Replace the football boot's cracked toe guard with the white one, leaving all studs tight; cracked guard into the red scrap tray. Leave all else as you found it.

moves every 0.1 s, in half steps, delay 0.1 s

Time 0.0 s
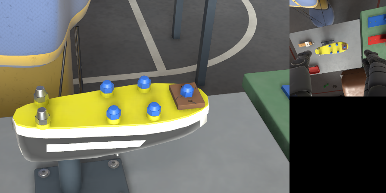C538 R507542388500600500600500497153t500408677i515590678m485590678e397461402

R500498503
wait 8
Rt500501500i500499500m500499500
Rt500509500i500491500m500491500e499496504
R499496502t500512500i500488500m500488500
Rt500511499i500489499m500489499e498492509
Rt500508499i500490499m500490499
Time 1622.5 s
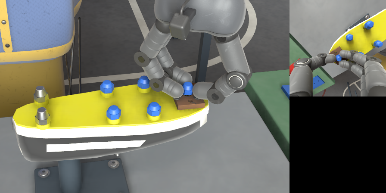C538 R521597381501600500411501545006t500485659i515513660m485512660e416464396

R499498502i500501500m500495500
R499498502500498500500t500501499i500499499m500499499
Rt500504498i500498498m500499498
R502498501499496502500t500506498i500496498m500498498
Rt500503499i500498499m500498499
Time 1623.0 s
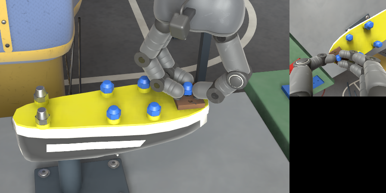C538 R521597381501600500410501544005t500484659i515512660m485511660e416464396

R499498502500498500500t500499500i500499500m500499500
R499498502t500497500i500501500m500501500
Rt500496500i500503500m500502500
Rt500496500i500505500m500504500
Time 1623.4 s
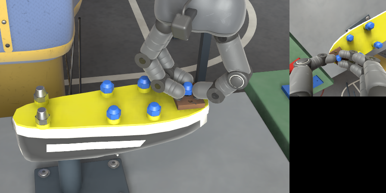C538 R521597381500600500410500543006t500484659i515512660m485511660e417463397

Rt500495500i500505500m500505500
Ri500506500m500509500
hold
Rm500504500
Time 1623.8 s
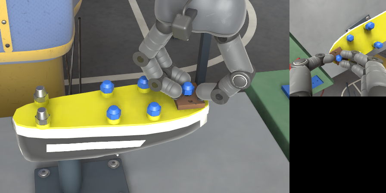C538 R521597381500600500410500543018t500478658i515519660m485519660e417463397

hold
hold
R500498503500502500500
R498496503500506500500t500505500i500496500m500495500
Rt500506500i500495500
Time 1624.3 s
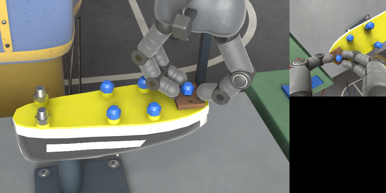C538 R521597381500600500410500543021t500478658i515520660m485521660e417464396

R500498503500502500500i500495500m500495500
Rt500504500i500495500m500495500
R500498503t500503500i500495500m500495500
Rt500503500i500495500m500495500
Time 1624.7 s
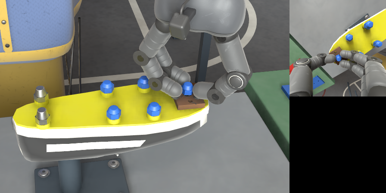C538 R521597381500600500411500545009t500483659i515515660m485515660e416464396

Rt500498500i500495500m500494500
Ri500501500m500494500
R499498502500498500500t500501499i500499499m500499499
Rt500505498i500498498m500500498
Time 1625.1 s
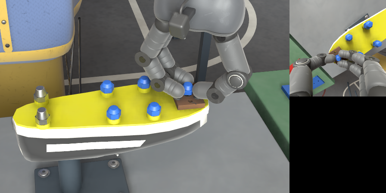C538 R520597381500600500411500545006t500483659i515512661m485510661e416464396

R502498501500496500500m500500498
Rt500503499i500498499
Rt500499500i500499500m500499500
R499498502500498500500t500497500i500501500m500500501
